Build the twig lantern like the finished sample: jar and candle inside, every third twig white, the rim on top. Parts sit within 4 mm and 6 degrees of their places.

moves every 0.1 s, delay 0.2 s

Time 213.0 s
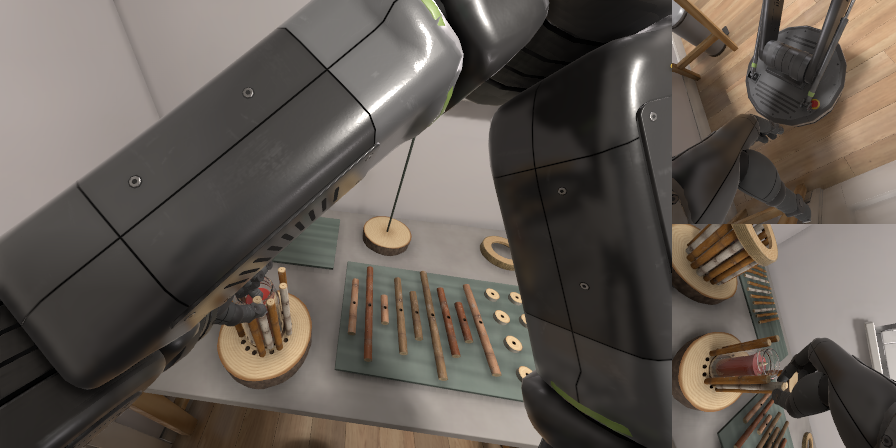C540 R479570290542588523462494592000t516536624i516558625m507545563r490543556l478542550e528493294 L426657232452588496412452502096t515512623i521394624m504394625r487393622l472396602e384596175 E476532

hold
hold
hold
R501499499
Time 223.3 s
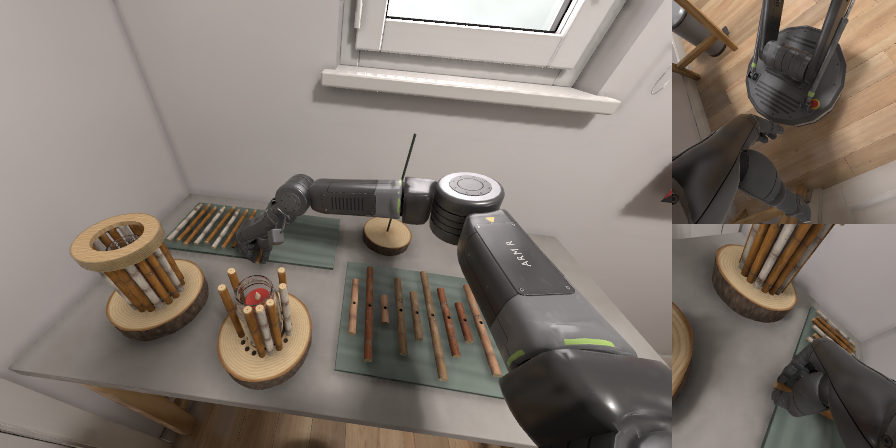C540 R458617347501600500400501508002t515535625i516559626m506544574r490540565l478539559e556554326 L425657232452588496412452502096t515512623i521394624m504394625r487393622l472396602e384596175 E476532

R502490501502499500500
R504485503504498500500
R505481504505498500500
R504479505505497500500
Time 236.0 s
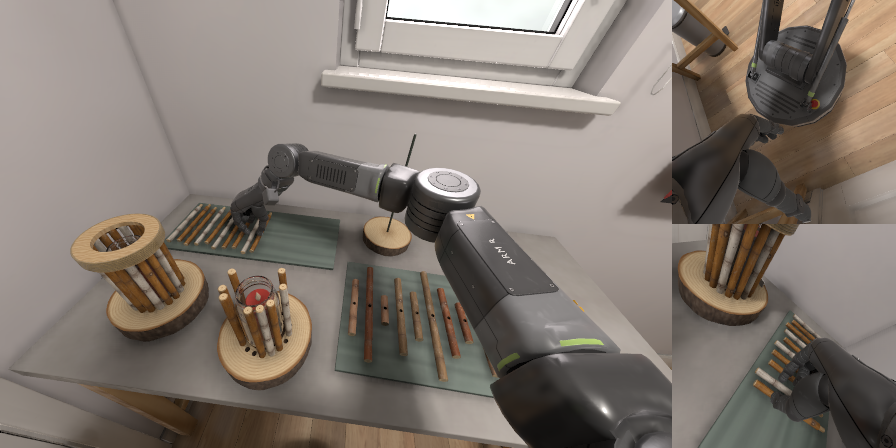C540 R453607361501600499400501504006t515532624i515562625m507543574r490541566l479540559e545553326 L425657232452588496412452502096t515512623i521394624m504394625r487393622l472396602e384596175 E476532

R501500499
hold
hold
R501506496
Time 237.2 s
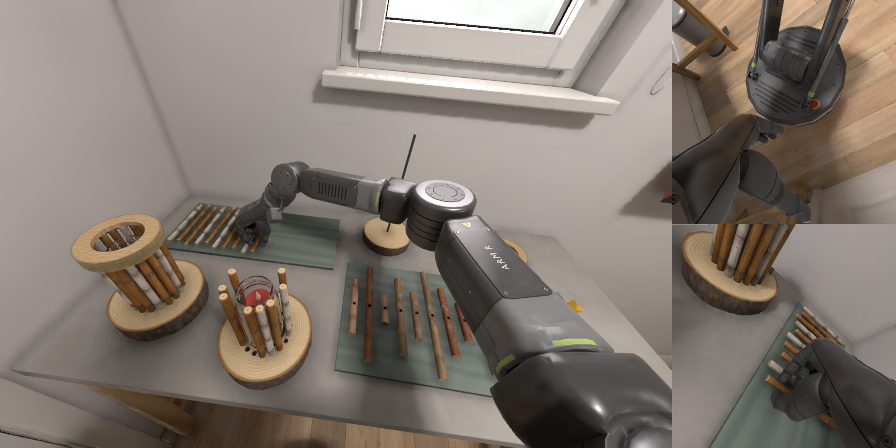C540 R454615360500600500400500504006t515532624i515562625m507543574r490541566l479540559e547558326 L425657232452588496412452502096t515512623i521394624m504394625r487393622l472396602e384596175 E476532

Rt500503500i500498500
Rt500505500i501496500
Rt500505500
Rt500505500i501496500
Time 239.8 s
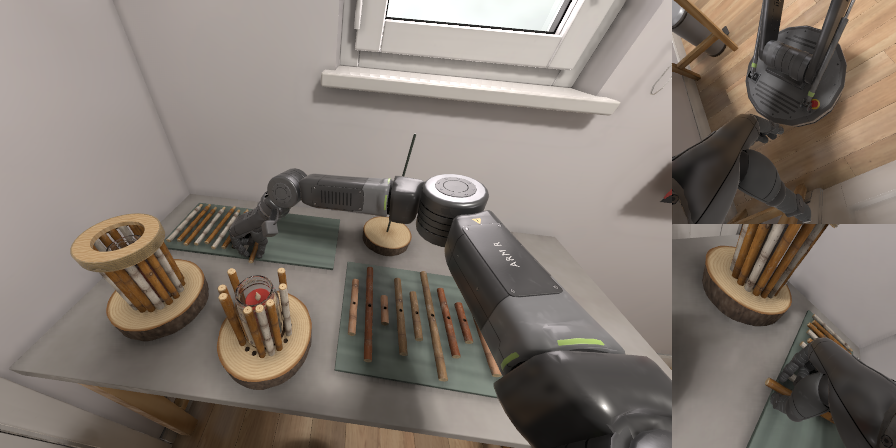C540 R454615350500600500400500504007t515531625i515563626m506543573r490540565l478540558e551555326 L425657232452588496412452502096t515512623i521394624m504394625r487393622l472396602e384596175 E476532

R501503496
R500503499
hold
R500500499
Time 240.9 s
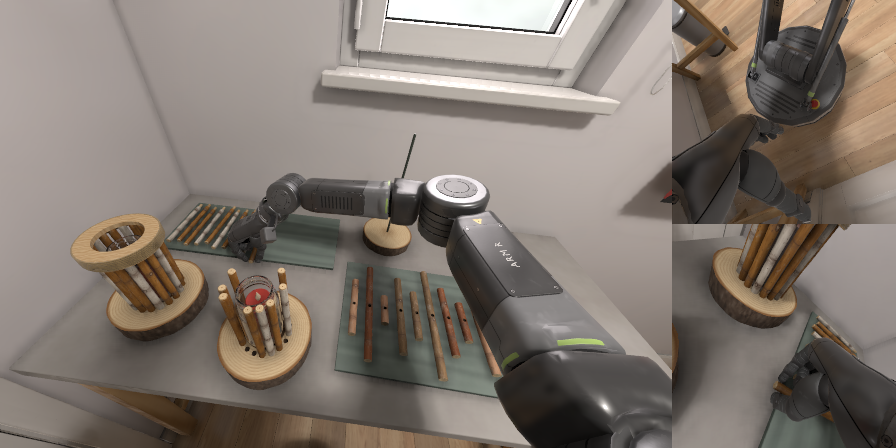C540 R454617347500600500400500504007t515531625i515562626m506543574r490540566l479540559e551556326 L425657232452588496412452502096t515512623i521394624m504394625r487393622l472396602e384596175 E476532

Rt500506500i501493500
Rt500503499i500497499m500500499r500500499
R502500500l500500499
R502500500m500500498r500500498
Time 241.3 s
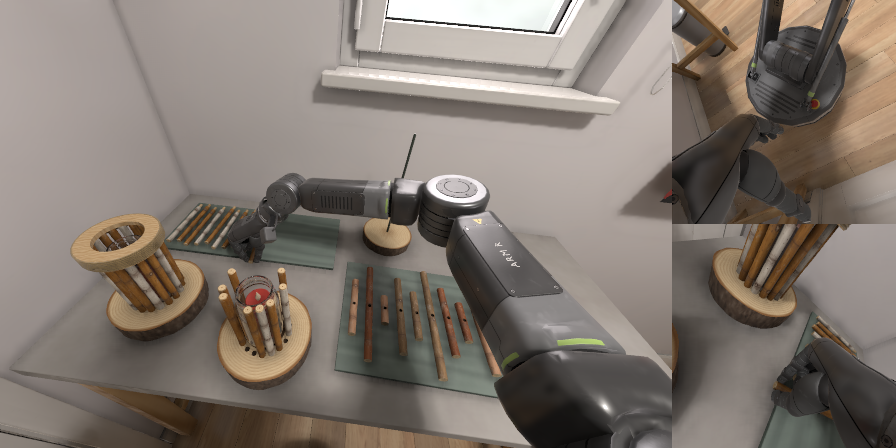C540 R454617347500600500400500504001t515535625i516558627m506543574r490540566l479540559e551556326 L425657232452588496412452502096t515512623i521394624m504394625r487393622l472396602e384596175 E476532

R502497500500499500500
R502492501501499500500
R503486502503498500500
R504482503504498500500e503487500
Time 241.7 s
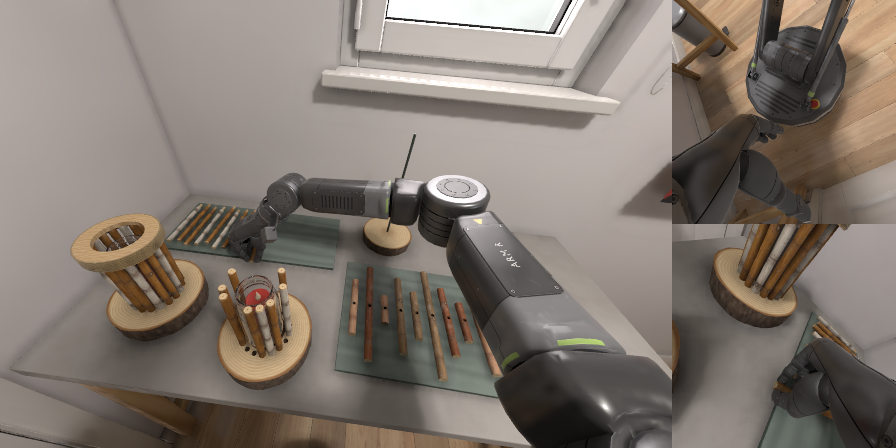C540 R454616348500600500400500503001t515535625i516558626m506543572r490540564l479540558e551555326 L425657232452588496412452502096t515512623i521394624m504394625r487393622l472396602e384596175 E476532

R504480504505498500500
R504479506506498500500
R504480506506498500500
R504481507506498500500
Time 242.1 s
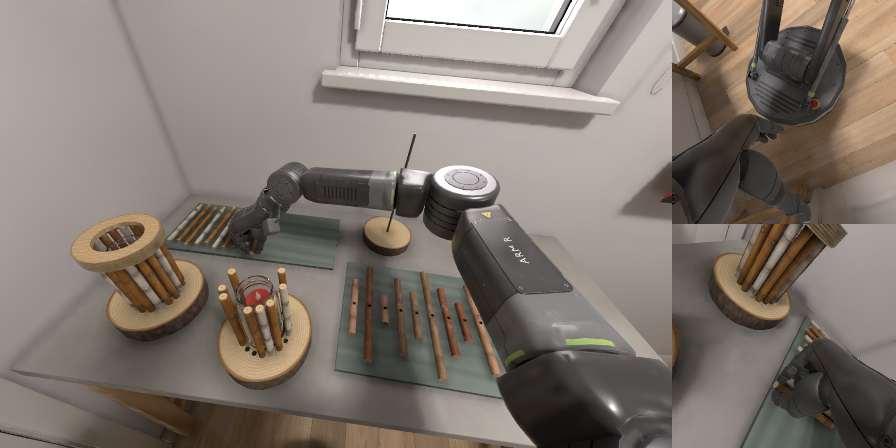C540 R455609350500600507400500500001t515535625i516558626m506543572r490540564l479540558e553551326 L425657232452588496412452502096t515512623i521394624m504394625r487393622l472396602e384596175 E476532

R503482507507498500500
R503482508507498500500
R503484508508498500500
R503484508508498501500
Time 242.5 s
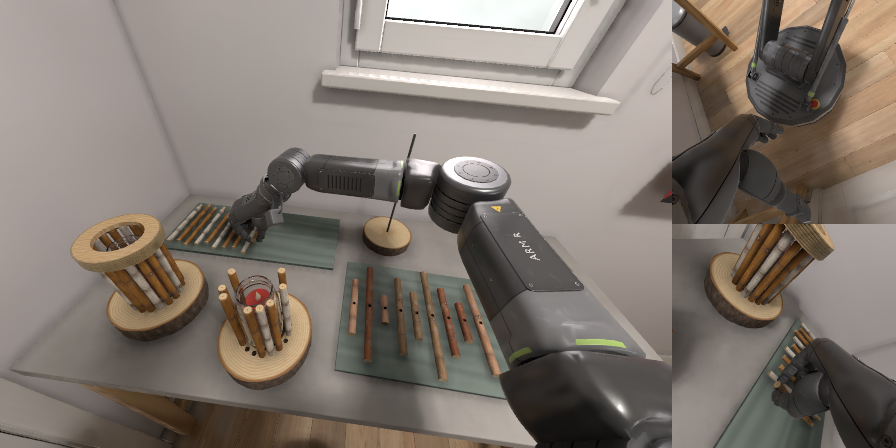C540 R456602353500599516400501497001t515535625i516558626m506543572r490540564l479540558e554547326 L425657232452588496412452502096t515512623i521394624m504394625r487393622l472396602e384596175 E476532

R503486507509498501500
R503486508509498501500e503490499
R503487508510498500500e504488498
R503488508510498500500
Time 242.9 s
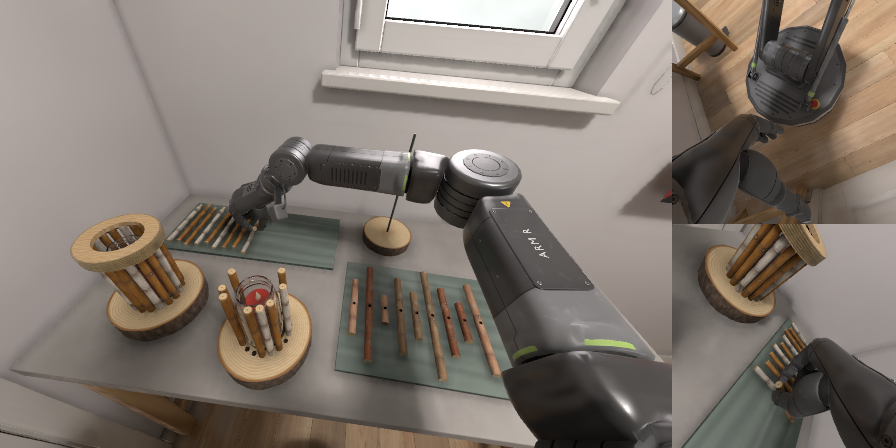C540 R457596357499596528400500495001t515535625i516558626m506543572r490540564l479540558e556544326 L425657232452588496412452502096t515512623i521394624m504394625r487393622l472396602e384596175 E476532

R502489508510499501500
R502490508511499501500
R502491507512499501500
R502491506512498501500
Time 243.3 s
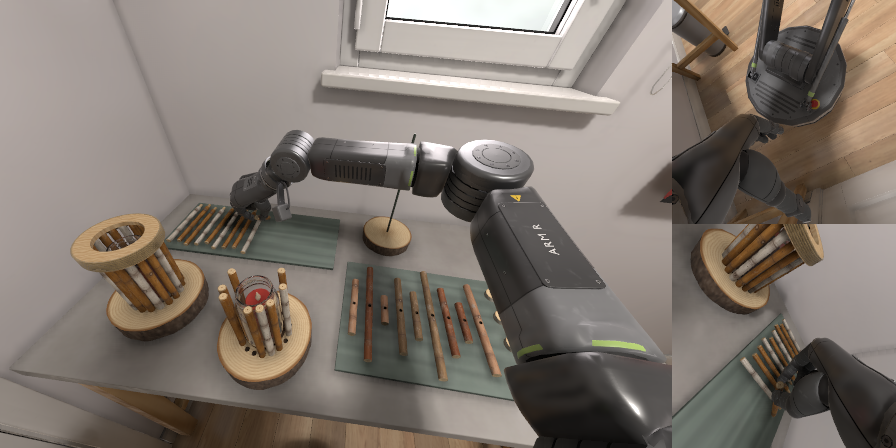C540 R458592361497591541400500493001t515535625i516558626m506543572r490540564l479540558e557540325 L425657232452588496412452502096t515512623i521394624m504394625r487393622l472396602e384596175 E476532

R502492506512499501500
R502493506513499501500
R502494506513499501500
R502495506513499501500
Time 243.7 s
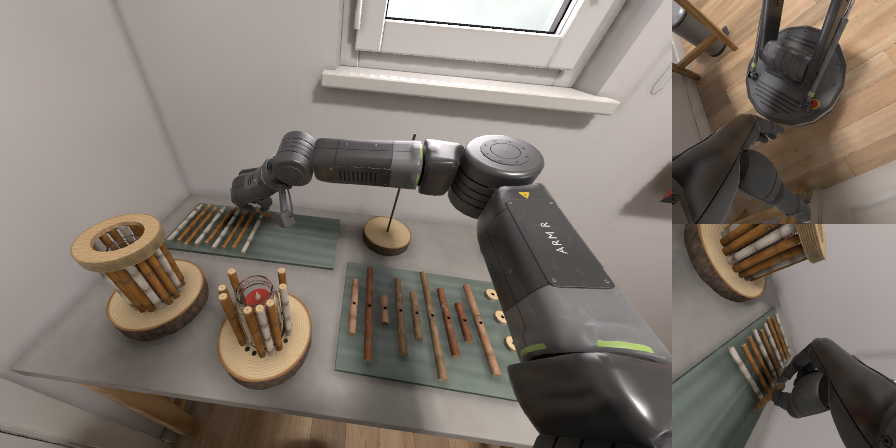C540 R458589364496584554400500491001t515535625i516558626m506543572r490540564l479540558e559539325 L425657232452588496412452502096t515512623i521394624m504394625r487393622l472396602e384596175 E476532

R502495505514499502500
R501497504514499502500
R501498502509499501500
R501498500e499499500
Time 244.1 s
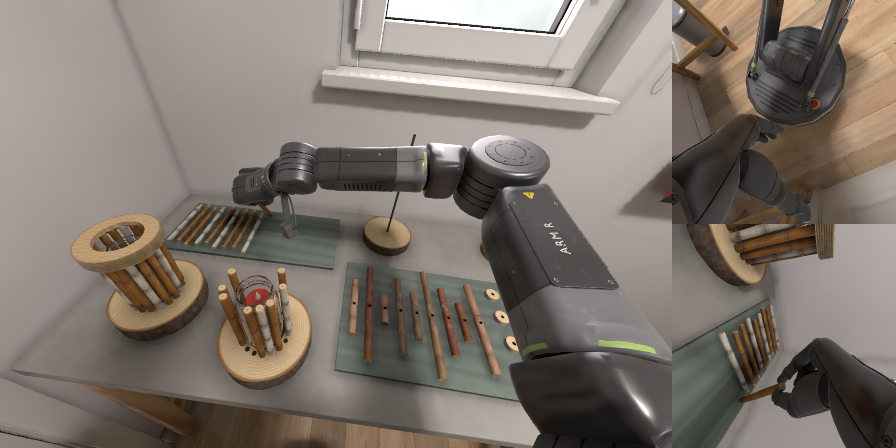C540 R458587367493571570401500490001t515535625i516558626m506543572r490540564l479540558e561540325 L425657232452588496412452502096t515512623i521394624m504394625r487393622l472396602e384596175 E476532

R501498500501500500500e500495499
Re499499500
hold
hold
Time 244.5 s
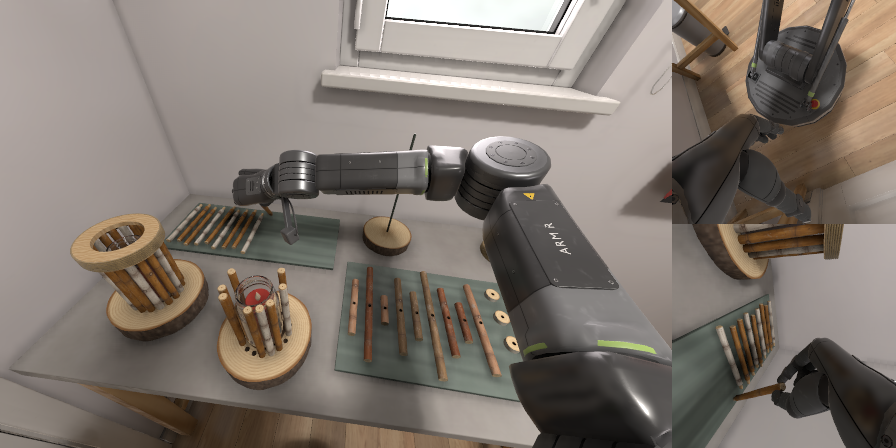C540 R458587368492568573401500489001t515535625i516558626m506543572r490540564l479540558e561539325 L425657232452588496412452502096t515512623i521394624m504394625r487393622l472396602e384596175 E476532

hold
Rt502507498i501493498m500500499r500500499l500500499
R502497499499500500500t502511496i502489496m500500497r500500497l500500498
R504489499495501500500t502512496i502488496
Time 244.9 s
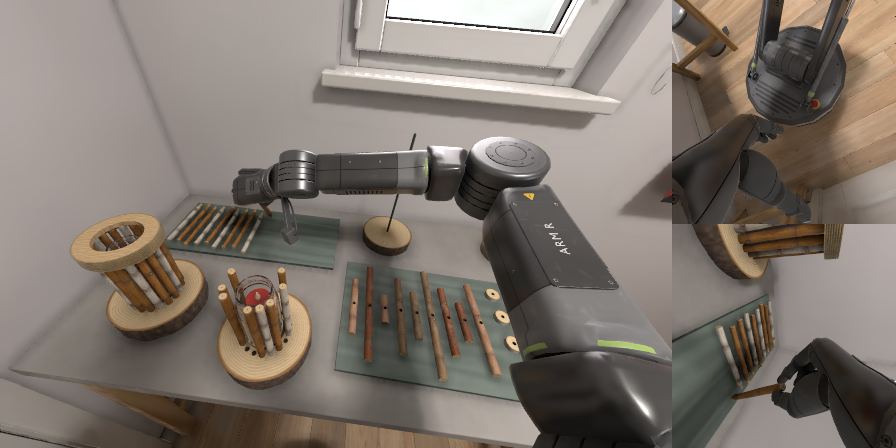C540 R458587368493568573401500489001t515535625i516558626m506543572r490540564l479540558e561539325 L425657232452588496412452502096t515512623i521394624m504394625r487393622l472396602e384596175 E476532

R506479498490501500500t501513496i502487496m500500497r500500497l501501498
R509472492487501500500i502488496m500500497r500500497l501501498
R512473484487500500500m500500497l501501498
R515477476487500500500m500500497r500501497l500500498e514485494
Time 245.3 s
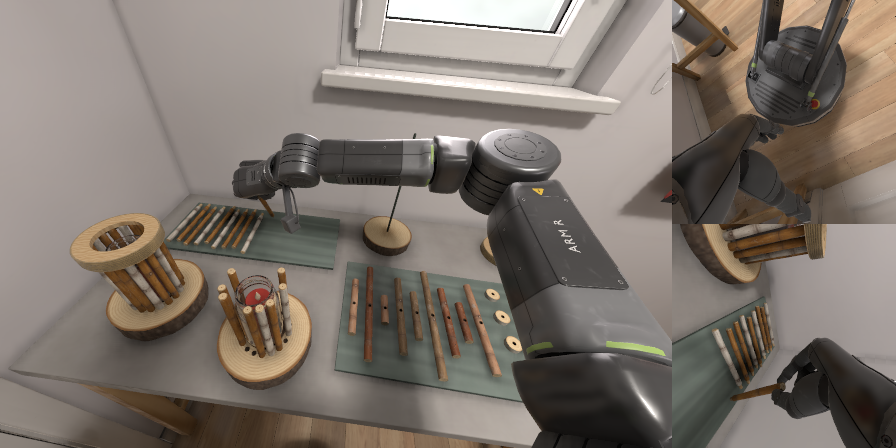C540 R460580366493576564400499490000t515536624i516557626m506544569r490540561l479540555e563535323 L425657232452588496412452502096t515512623i521394624m504394625r487393622l472396602e384596175 E476532

R518481470487500500500e517488494
R520484467487501499500m500500497r500501498l500500498e518491493
R520486466487501499500e520493493
R519487467486501499500e518493493
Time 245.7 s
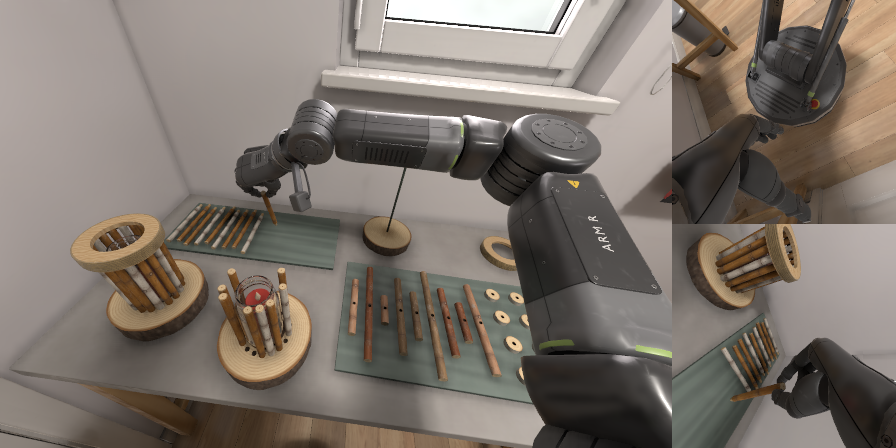C540 R466573355494586550400498491000t515536624i516557626m506544566r490541558l479540553e570530321 L425657232452588496412452502096t515512623i521394624m504394625r487393622l472396602e384596175 E476532

R519487467486500500500m500501498r500501499l500501499
R520488467486500500500
R520489467487501499500
R520491468487501499500r499501499
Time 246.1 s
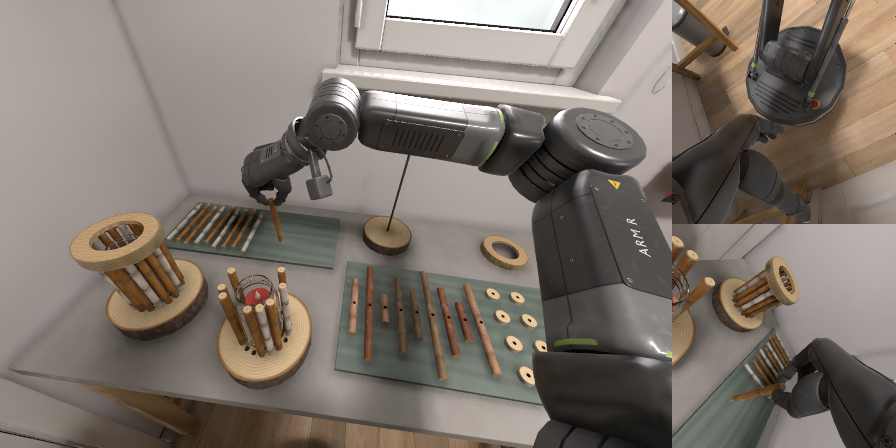C540 R473569343494593535400497492000t515536624i516557626m506544563r490542557l478541552e575528319 L426657232452588496412452502096t515512623i521394624m504394625r487393622l472396602e384595175 E476532

R519494467487501500500
R519498464490501500500e519498491
R518500461495501500500
R517502458498502500500
